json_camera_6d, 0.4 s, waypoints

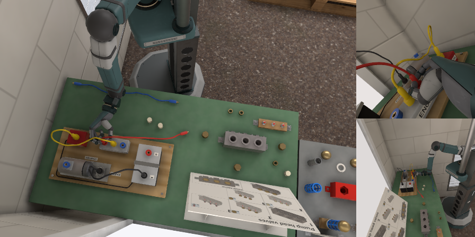R -309 106 1119, 31 95 -9, -95 30 -11, 1, tips 17 35 106, 19 57 108, 6 46 62. Base. Camera 1174, 1 -30 -96
{"arm": {"position": [-0.309, 0.106, 1.119], "rotation": [0.077, -0.116, -0.990, -0.946, 0.304, -0.110], "gripper": 0.001, "thumb": [0.017, 0.035, 0.106], "index": [0.019, 0.057, 0.108], "middle": [0.006, 0.046, 0.062]}, "base": [0.000, 0.000, 0.000]}

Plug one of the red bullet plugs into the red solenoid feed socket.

{"arm": {"position": [-0.309, 0.102, 1.121], "rotation": [0.078, -0.117, -0.990, -0.947, 0.301, -0.110], "gripper": 0.006, "thumb": [0.018, 0.031, 0.107], "index": [0.019, 0.061, 0.108], "middle": [0.006, 0.046, 0.062]}, "base": [0.000, 0.000, 0.000]}
